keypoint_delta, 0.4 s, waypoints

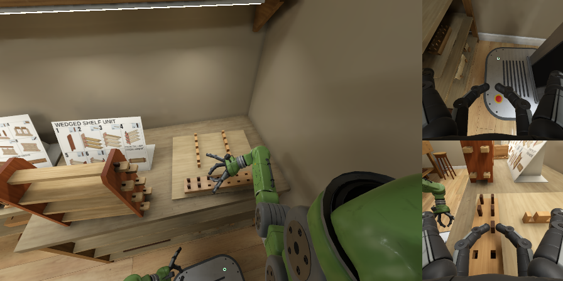R -6 688 400, -90 41 -14, -15 0 99, 126, tips 19 -102 130, 18 101 130, -18 13 146, -18 -13 147. L -135 1012 36, 67 71 22, 31 0 -95, 126, tips 18 100 131, 18 -101 130, -18 -13 146, -18 12 146. Base. Head -18 48. Camera 1555, 0 74 67, 100 0 0

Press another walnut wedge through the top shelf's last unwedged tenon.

R495509500501501499499501499i500500500m500501500r500499500 L500500500t500501499i500500500m500500500r500500500 B500500500
